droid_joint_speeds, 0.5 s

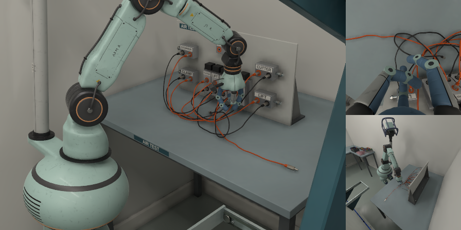R joints 23 21 99 12 51 -83, 460 -169 115, 6 8 -99, 60 80 10, 26, tips 0 28 103, 15 8 146, -15 9 146. Torso joints 249. Base. Camera -644 -1115 778, 59 68 -43, 74 -67 -4

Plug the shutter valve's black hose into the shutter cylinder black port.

[-0.02, 0.04, 0.03, 0.01, -0.06, -0.15, 0.82, 0.000, 0.000, 0.000, 0.000, 0.000, 0.000, 0.000, 0.000, 0.000, 0.000, 0.000, 0.000, 0.000]
